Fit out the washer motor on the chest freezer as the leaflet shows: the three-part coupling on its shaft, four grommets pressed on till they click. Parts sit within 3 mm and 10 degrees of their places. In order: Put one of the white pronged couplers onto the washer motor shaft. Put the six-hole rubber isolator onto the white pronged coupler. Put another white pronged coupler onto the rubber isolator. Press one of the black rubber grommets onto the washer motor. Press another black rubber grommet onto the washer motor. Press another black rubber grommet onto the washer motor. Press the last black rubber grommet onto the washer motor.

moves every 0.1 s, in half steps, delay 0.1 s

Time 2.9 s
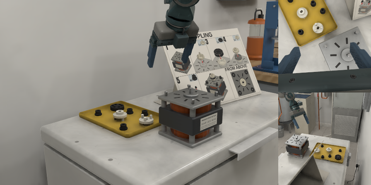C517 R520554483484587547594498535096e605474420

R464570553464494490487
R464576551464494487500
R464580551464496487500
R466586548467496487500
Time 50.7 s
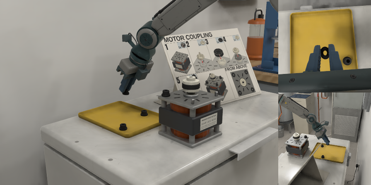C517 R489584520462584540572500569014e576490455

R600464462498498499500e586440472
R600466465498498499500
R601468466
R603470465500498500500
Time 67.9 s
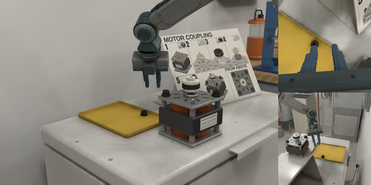C517 R510584522509589546598499482027e570494449

R472558523500504503500
R487540512
R495520503
hold
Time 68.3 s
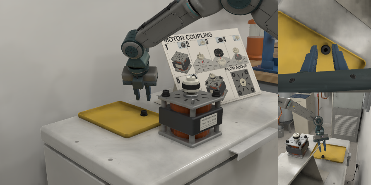C517 R503595527510589545598500478027e562504454

R500500500500500500500
hold
hold
R502512501
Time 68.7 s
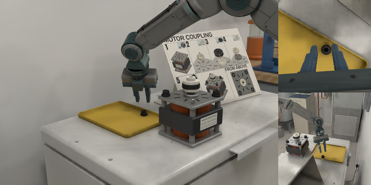C517 R503597527510589545598500478027e561505454

R503524500
R503540500e486520495
R503546500
R503542500
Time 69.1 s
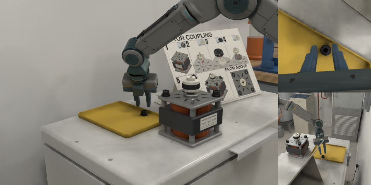C517 R503602527510589545597500478027e560507454

R502526501
hold
R500504500
hold
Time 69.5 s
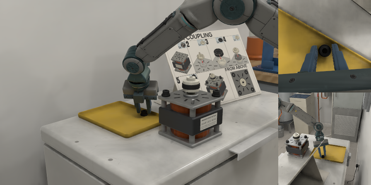C517 R504607527510589545597500478027e558510454

R500500500500500500485
hold
hold
hold
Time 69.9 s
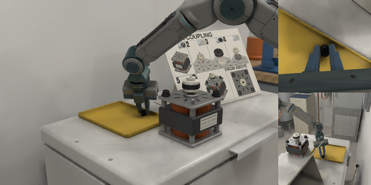C517 R503607527510589545597500478015e558510454

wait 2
R500486500
R503468497
R508438488
R517418475500498500500
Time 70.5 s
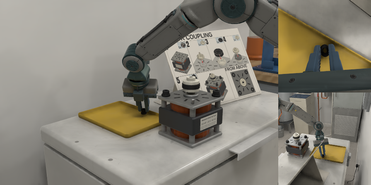C517 R503606527510589545597500478014e559508454

R521406460500486500500
R528410450498474499500
R530416444500466497500
R531426440501462498500
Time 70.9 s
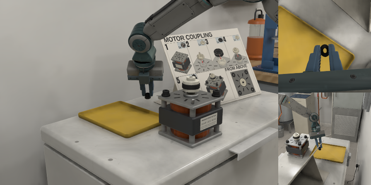C517 R507587520506589545599500487014e570495449

R530434439500460500500e583432469
R531440440498460499500
R532446443498460499500
R530452441498460499500
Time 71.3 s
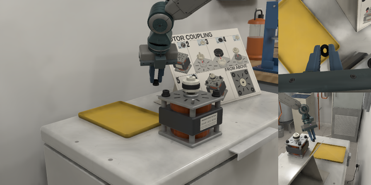C517 R514573508494589546599500514014e587481443

R531456440500460500500
R531458437500460500500
R534462434498460499500
R537466431498460499500
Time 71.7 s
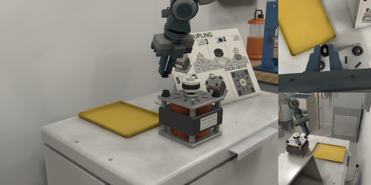C517 R520564495481589542591500542014e605472442

R539472425498460499500
R543480418500460500500
R545500415500462500500
R544524416498466499500
